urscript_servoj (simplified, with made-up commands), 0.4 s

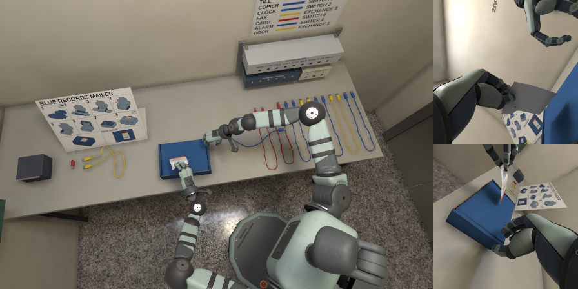R joints 120 43 46 96 28 -5 -66, 580 -201 983, 2 2 -100, 84 54 3, 28, tips 13 19 105, 18 59 105, 3 60 105, -11 60 102. L joints 96 18 41 94 -51 44 -109, 626 -28 1033, 82 -28 -50, -33 49 -81, 0, tips 13 -33 104, 18 -42 105, 3 -43 105, -10 -42 101. Torso joints 764. Base. Camera 323 131 2084, 20 -29 -94, -82 -57 0
right: servoj([2.0897, 0.7562, 0.8029, 1.6795, 0.4939, -0.0847, -1.1500])
right: rq_move(166)
right: set_thumb([0.013, 0.019, 0.105])
right: set_index([0.018, 0.059, 0.105])
right: set_middle([0.003, 0.060, 0.105])
right: set_ring([-0.011, 0.060, 0.102])
left: servoj([1.6762, 0.3076, 0.7167, 1.6351, -0.8982, 0.7640, -1.8960])
left: rq_move(255)
left: set_thumb([0.013, -0.033, 0.104])
left: set_index([0.018, -0.042, 0.105])
left: set_middle([0.003, -0.043, 0.105])
left: set_ring([-0.010, -0.042, 0.101])
set_torso([0.764])
set_base([0.000, 0.000, 0.0000])

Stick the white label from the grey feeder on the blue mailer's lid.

right: servoj([2.0624, 0.7097, 0.8054, 1.5867, 0.4710, -0.1507, -1.1778])
right: rq_move(167)
right: set_index([0.018, 0.060, 0.106])
right: set_middle([0.003, 0.059, 0.106])
left: servoj([1.6762, 0.1755, 0.7694, 1.5014, -0.7308, 0.7128, -1.7737])
left: set_thumb([0.012, -0.039, 0.102])
left: set_index([0.017, -0.038, 0.104])
left: set_middle([0.004, -0.041, 0.104])
